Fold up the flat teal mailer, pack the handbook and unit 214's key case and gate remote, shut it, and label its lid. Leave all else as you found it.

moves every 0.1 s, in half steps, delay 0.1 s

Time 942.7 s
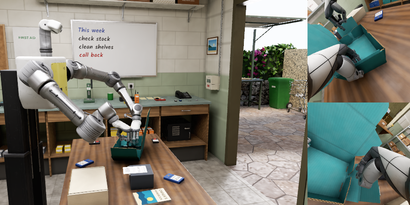C510 R459623614501600500597499476000t520545607i518570639m506548595r489541580e428578531 L465641674499600500501500600035t516465633i525415635m506413635r489414632e418537742

Rt493462507i506525495m501547519r501559532 Lt502474490
Rt497482498m502526502r501541507 Lt503472489i499517497m500507499
Rt499493499m501514500r501520498 Lt503471488i498518497m500508499
Lt503471487i498519496r500505499
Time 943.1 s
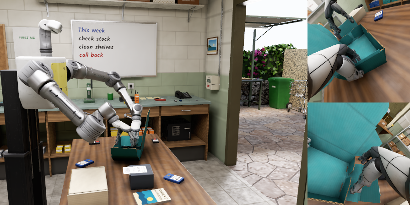C510 R459623614501600500597499476096t509494634i524608636m506604635r489603633e428578531 L465641674499600500501500600034t516464633i526415635m507413635r489415631e418537742

Rr500505499 Lt503470487i498520496m499509498
Rt500499500 L498496498t502475490i499516497m500507498r500504500
L498494494t501491497i500506499m500503499r500501500
L498494492t500501500i500499500m500499500r500499500
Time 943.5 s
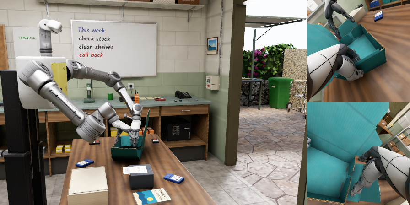C510 R459623614501600500597499476104t509490633i524608636m507612636r489613631e428578531 L465641674499600500501500600033t516464633i525415635m506413635r488415631e418537742

L498492490
L498492490t500500499i500499500m500498500r500499500
L498492490t500499499r500499500
L498492492i500499500m500498500r500498500
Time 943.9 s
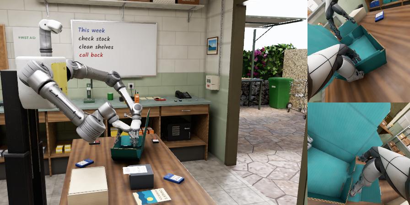C510 R459623614501600500597499476104t509490633i524608636m507612636r489613631e428578531 L465640672499600500501500600039t516468634i525413635m506412635r488414631e419536741

L498492492
L498492490
hold
hold
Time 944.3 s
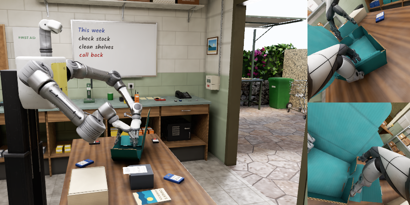C510 R459623614501600500597499476104t509490633i524608636m507612636r489613631e428578531 L465639671499600500501500600042t516468633i525411635m507410635r488412631e420536741

Lt500497500
hold
hold
R500510488500496500500t500503501i501502500m500498500r500496500 Li499502500
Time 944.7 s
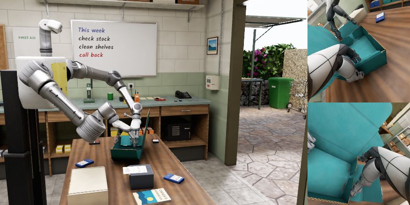C510 R459623614501600500597499476104t509490633i524608636m507612636r489613631e428578531 L465639670499600500501500600042t515468634i525411635m507410635r488412631e420536741

R500522478498492500500t501506501i501498499m500494500r500493500 Lt501496499
R500526480498492498500t501509500i500494499m500491499r500490500
R500522490t502510500i500491499m500489499r500490500
R498520498t502510500i500491500m500489500r500489500 Li500503500m500501500
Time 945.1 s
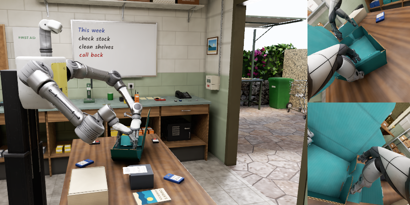C510 R459627611502600499598498480093t510496634i525605636m507606635r489606631e427577528 L465639670499600500501500600041t516468634i525411635m506409635r488412631e420536741

R498514500t502510500i500490500m500489500r500489500
R498508500t502510500i500490500m500489500r500489500 Lt501496499
R496508498t502511500i500488500m500489500r500489500 Li500503500
R496508498t502510500i500489500m500495500r500495500 Lr500501500
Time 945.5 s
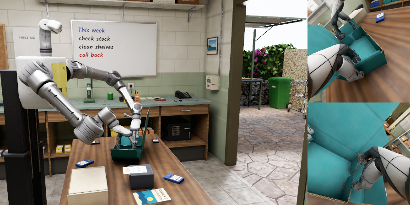C510 R460630611502600499598498481070t512508634i525595635m506592635r489592631e426578527 L465639671499600500501500600040t516467634i525412635m506410635r488412631e420536741

R496508498t501504500i500495500m500495500r500495500 Lr500502500
Rt501503500i500495500e504496500 Lr500503500
R498508496t501504500 Lr500503500
Rt500507500i500495500
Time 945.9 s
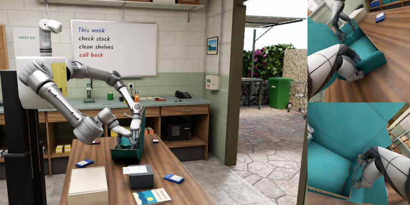C510 R459630611502600499598498481056t513514634i525587635m506585635r489585631e426578527 L465639671499600500501500600040t516467634i525412635m506410635r488413631e420536741

R498510498t502522497i499488499m500495499 Lt501496498r500502500
R498512498t503536492i498480497m500490498 Li501502500m500501500r500502500
R498512496t503533491i499481496 Lm500502500
Rt498487502i501507501m500503501r500499500 Lm500503500r500502500
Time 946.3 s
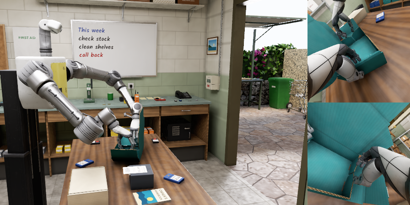C510 R460631611502600499598498481029t516532632i524576634m506579634r489584631e426578528 L465639670499600500501500600039t516467633i525413635m506410635r488414631e420536741

Rt495473506i502517503m500508502r500500501 Lm500503500
Ri501515503r500501500
Rt497485502i500505500r500501500 Lt501497500i499500500m500502500r500503500
Rt498491501 Lm500502500
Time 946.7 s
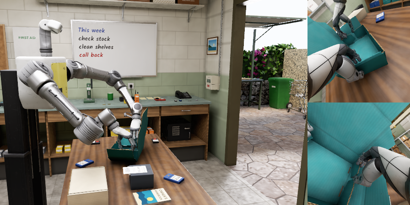C510 R460632611502600499598498481044t514523633i525583636m506583635r489584632e426579527 L465639670499600500501500600037t516467632i526414635m507413635r489415631e420536741

R498498498t499492501
Li500501500r500503499
Li500502500
R496500498502500500500 Li500503500
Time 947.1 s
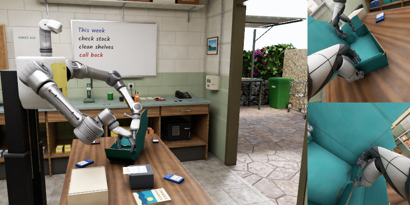C510 R460632611502600499598498481051t513516634i525583635m506583635r489585631e426579527 L465639670499600500501500600037t516467633i525414635m507414635r489415631e420536741

Rt500497500 Li500503500m500501500
Li500503500
Rt500498499
hold
Rt500497499i500502500m500502500r500501500
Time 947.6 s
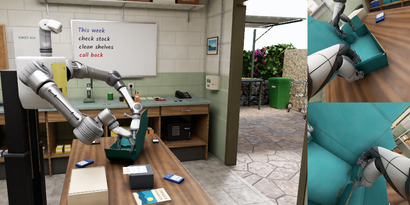C510 R459632611501600500598499481052t513516634i525584635m506583635r489585631e426579527 L465639670499600500501500600035t516467633i525418635m507414635r489416631e420536741

R496488500t499494500i500505500m500505500r500505500 Lt501496500r499502500
R494474500t498490500i500508500m500509500r500508500
R490472500500504500500t498489500i500510500m500511500r500510500 L498498498i500502500
R484480500500508500500t499491500i500511500m500511500r500511500 L498500498
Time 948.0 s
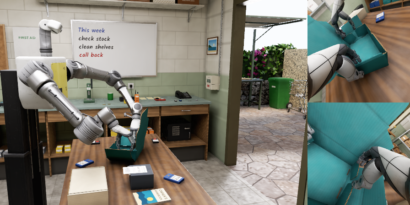C510 R459629611502600500598498481065t512508634i525590635m506590635r489591631e426578527 L465639670499600500501500600034t516467634i525418635m507415635r488416631e420536741

R478488502500508500500t499492500i500511500m500511500r500511500 L498502498m500499500
R478490502500508500500t499492500i500511500m500511500r500511500 Lt501497499
R478490500500510500500t499491500i500510500m500511500r500511500 L498500498i500502499r501501500
R478492500500510500500i500507500r500507500 L498502498m500501500
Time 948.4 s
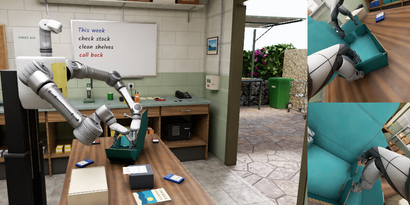C510 R455627611501600500597499474091t510498634i525604635m507604636r489605632e425580529 L465639670499600500501500600034t516467634i525418635m507414635r488416631e420536741

R484496500500506500500e500504510 Lt501497498m500502500
R492500500 Lm500503500
R498502498
R498504498 Li500501500m500502500
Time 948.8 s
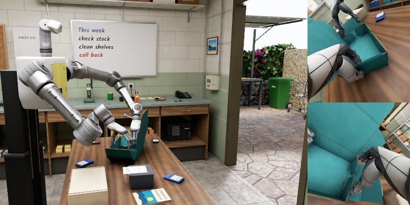C510 R453626612501600500596499471101t509493634i525610635m507610636r489610632e424582531 L465640670499600500501500600033t516467633i525419635m507415635r489416631e420536741

R498504498 Lm500502500
Lr500500501
R496502498 Lt501497500m500503500
hold
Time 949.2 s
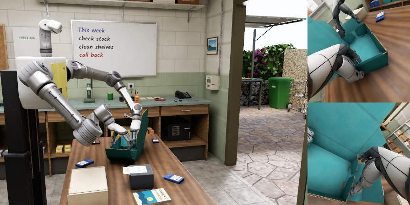C510 R453627612501600500596499471101t509493634i525610635m507610636r489610632e424582531 L465640670499600500501500600033t516467633i525419635m507416635r489416632e420536741

R498500498
Lm500503499r500500499
Li500499500
hold
Lr500499500
Lr499500500
Lm500503499r500501500
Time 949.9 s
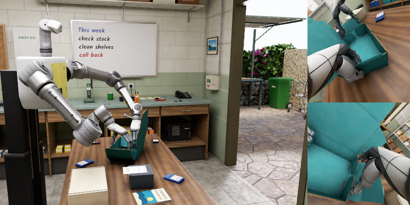C510 R453627612501600500596499471101t509493634i525610635m507610636r489610632e424582531 L465640670499600500501500600033t516467633i525418635m507417635r488416631e420536741

R498498498 Lr500502500
hold
Lm500503499
hold
Lm500503499r500502500
hold
hold
Lm500503500
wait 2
R502504496500502502500t501504500i500496500m500497500r500498500
R506510492500504504500t501507500i500493500m500494500r500494500 Lr500502500
R504512494t502510500i500490500m500491500r500491500
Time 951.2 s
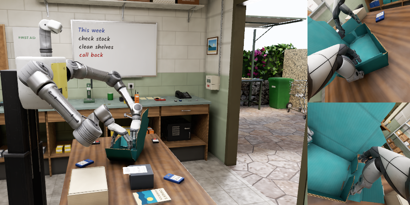C510 R453628612501600500596499470099t509494634i525608635m507609636r489610632e424582531 L465640670499600500501500600033t516467633i525418635m507418635r489418631e420536741

R500512496t502510500i500490500m500490500r500490500 Lm499502500
R498508498t501505500i500490500m500489500r500489500
R496506498t501506500i500494500m500495500r500496500
R498506498t501505500i500494500m500495500r500496500
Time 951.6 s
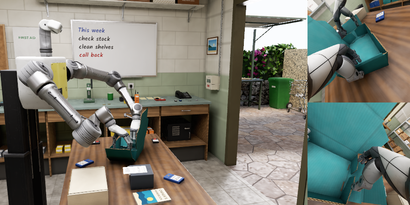C510 R454630611500600500595500469077t511505634i525598635m507597636r489598632e423583531 L465640670499600500501500600033t516467633i525418635m506418635r489418631e420536741

R498508498t500509500i499495500m500498499r500497500 Lm500501500
Rt501523498i499487500m500493499
R496508498t503536495i499479499m500489499
R496508498t501524496i499483499m500492499
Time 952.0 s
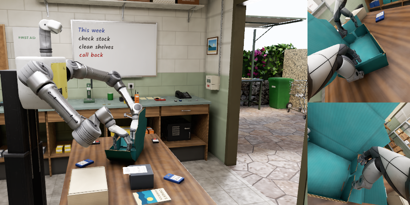C510 R454630611500600500595500469063t513514634i525594635m506592635r489593632e423583531 L465640671499600500501500600033t516467633i525418635m506418635r489419631e420537741

R496508498t498486502i500501501m500501501r500497500 Lm501500499r500500499
Rt495472503i501513501m500508501r500500499
Ri501517501r500501500
R498500498500500500500t497484500i501517500
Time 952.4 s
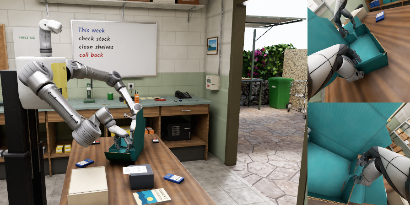C510 R454630611500600500595500469045t514524633i524581635m507588635r489591631e423583531 L465640671499600500501500600033t516467633i525418635m507418635r488418631e420536741

R500502498t498487500i501517500 Lm500501500r500501500
Rt499496500i501512499
Rt500500501i501507500 Lr500501501
Ri501503500
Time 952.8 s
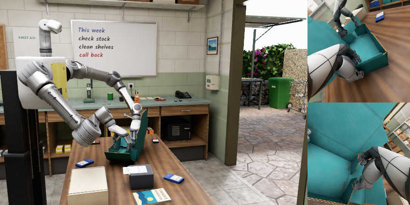C510 R454630611501600500595499469071t512508633i525597635m506592635r489593632e423583531 L465640670499600500501500600033t516467633i525418635m507417635r488418631e420537741

Rt500502500i501500500 Lm499501500
Ri500498501 Lm499501500
Ri500496501 Lt501497499m500501501
R496510496500500504500i500494501
